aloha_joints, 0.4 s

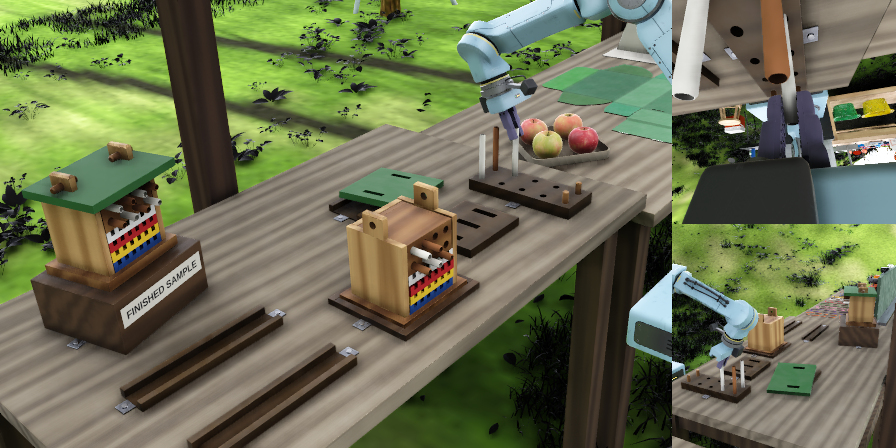R joints 17 42 29 81 -48 106 -20, 562 -4 124, -43 0 -90, 0 -100 0, 11. Torso joints 472. Base. Camera -295 1334 771, 64 -60 -47, -71 -70 -8
[0.299, 0.726, 0.500, 1.413, -0.839, 1.848, -0.354, 0.15, 0.472, 0.000, 0.000, 0.000]

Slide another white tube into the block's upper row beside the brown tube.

[0.301, 0.579, 0.537, 1.521, -0.752, 1.740, -0.263, 0.11, 0.472, 0.000, 0.000, 0.000]
